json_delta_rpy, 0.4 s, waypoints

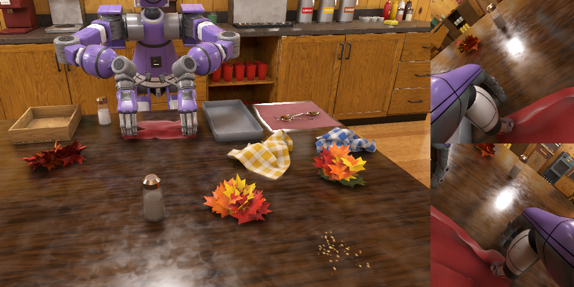R 660 -101 785, 0 0 -100, 100 0 0, 31, tips 15 23 124, 21 70 126, 4 70 125, -13 70 122. L 687 79 784, 0 0 -100, -100 0 0, 31, tips 15 -24 124, 21 -70 125, 4 -70 125, -12 -70 122. Base. Camera 1770 -12 1258, -88 16 -44, 18 98 0

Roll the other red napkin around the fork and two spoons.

{"right": {"position": {"x": -2.7, "y": -0.1, "z": -20.3}, "thumb": {"thumb_x": 0.2, "thumb_y": 0.1, "thumb_z": 0.0}, "index": {"index_x": 0.0, "index_y": -0.1, "index_z": 0.0}, "middle": {"middle_x": 0.0, "middle_y": -0.3, "middle_z": 0.2}, "ring": {"ring_x": 0.0, "ring_y": 0.1, "ring_z": 0.0}}, "left": {"position": {"x": -2.6, "y": 0.0, "z": -19.8}, "rotation": {"roll": 0.0, "pitch": -0.1, "yaw": 0.0}, "thumb": {"thumb_x": -0.1, "thumb_y": 0.9, "thumb_z": 0.1}, "middle": {"middle_x": 0.0, "middle_y": -0.1, "middle_z": 0.0}, "ring": {"ring_x": 0.0, "ring_y": -0.1, "ring_z": 0.0}}, "base": {"forward": 0.1, "left": 0.1, "turn_left": 0.0}}
